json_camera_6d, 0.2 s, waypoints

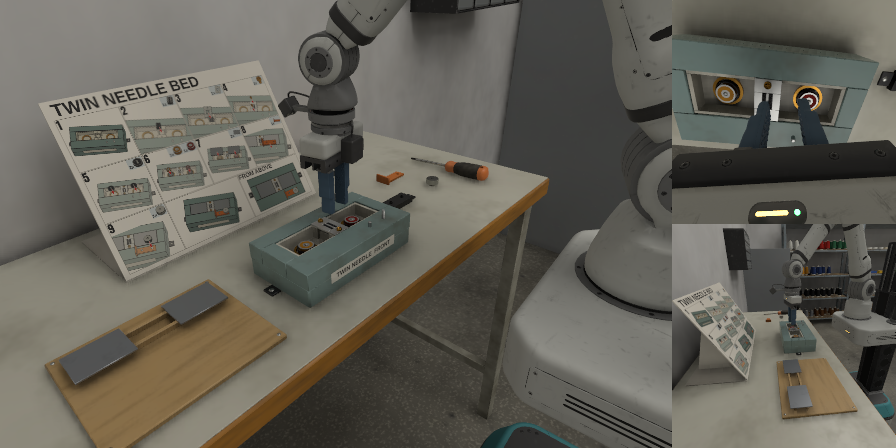R -1 -38 748, 3 87 49, 54 -43 72, 30. Base. Camera 1229, -4 -87 -49
{"arm": {"position": [-0.001, -0.038, 0.748], "rotation": [-0.842, -0.239, 0.484, 0.538, -0.430, 0.725], "gripper": 0.030}, "base": [0.000, 0.000, 0.000]}

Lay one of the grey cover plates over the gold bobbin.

{"arm": {"position": [-0.044, -0.021, 0.722], "rotation": [-0.941, -0.136, 0.310, 0.337, -0.472, 0.815], "gripper": 0.068}, "base": [0.000, 0.000, 0.000]}
